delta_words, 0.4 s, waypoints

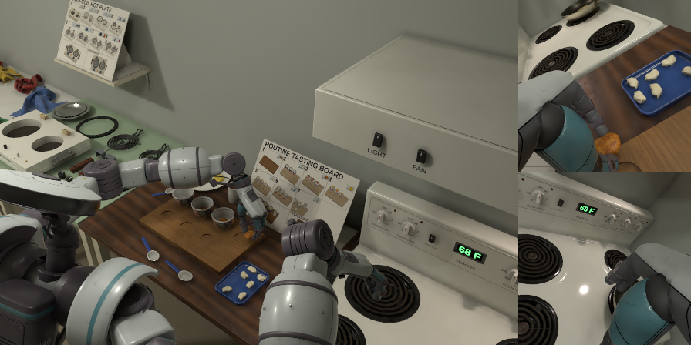R 200 921 784, 0 100 -1, 97 0 25, 119, tips 21 -14 152, 30 130 154, 6 130 155. L -40 1178 1287, -8 99 -8, -73 0 68, 14, tips 21 -34 153, 23 -81 154, 9 -55 86. Camera 1248, 0 58 81, 100 1 0

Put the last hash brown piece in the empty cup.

R right 0 tipaway 0t500500500 L left 55 up 31 away 48 ccw 19 close 14t500496499i501504500m500500500
